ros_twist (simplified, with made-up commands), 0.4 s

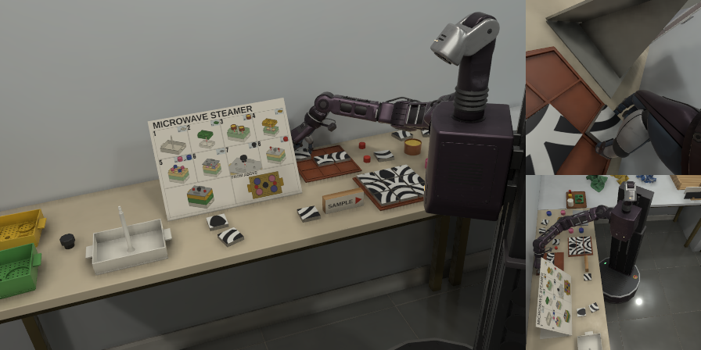R 552 -407 25, 5 -18 -98, 83 56 -6, 33, tips 13 9 105, 12 72 105, 5 37 53, -8 35 47, -18 35 43. Base. Camera 98 1070 853, 33 -80 -50, -94 -33 -8

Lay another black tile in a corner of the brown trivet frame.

twist: {linear: {x: -0.001, y: -0.002, z: -0.003}, angular: {x: 0.11, y: -0.02, z: -0.01}}
gripper: {position: 0.038}
thumb: {thumb_x: -0.001, thumb_y: -0.038, thumb_z: 0.002}
index: {index_x: -0.003, index_y: 0.037, index_z: 0.001}
middle: {middle_x: 0.000, middle_y: 0.000, middle_z: 0.000}
ring: {ring_x: 0.000, ring_y: -0.003, ring_z: 0.000}
little: {little_x: 0.000, little_y: 0.000, little_z: 0.000}
cmd_vel: {linear: {x: 0.000, y: 0.000}, angular: {z: 0.000}}
